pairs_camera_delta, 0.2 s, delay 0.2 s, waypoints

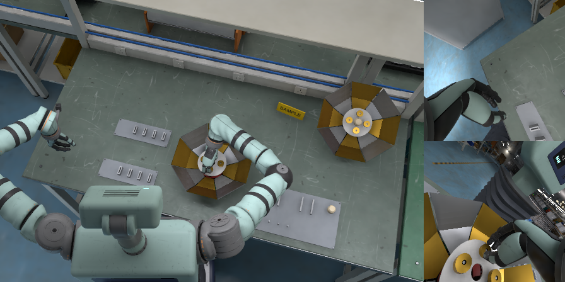R -7 100 1703, 0 42 91, -50 79 -36, 11, tips 13 27 104, 20 51 106, 5 51 105. L -521 17 1648, 61 34 72, 79 -38 -48, 16, tips 13 -25 105, 20 -54 105, 6 -54 106. Base. Camera 1718, -1 -41 -91

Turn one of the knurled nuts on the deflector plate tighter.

R: position x=+0 y=+1 z=-1 rotation rx=-0.1 ry=+0.1 rz=-0.1 grip=+1 thumb thumb_x=+1 thumb_y=+1 thumb_z=+0 index index_x=+0 index_y=-1 index_z=+0 middle middle_x=+0 middle_y=-1 middle_z=+0 | L: position x=+1 y=+0 z=+0 rotation rx=+0.4 ry=+0.4 rz=-0.1 grip=-1 thumb thumb_x=-1 thumb_y=+0 thumb_z=+0 index index_x=+0 index_y=+1 index_z=+0 middle middle_x=+0 middle_y=+0 middle_z=+0 | base forward=+0 left=+0 turn_left=+0.0
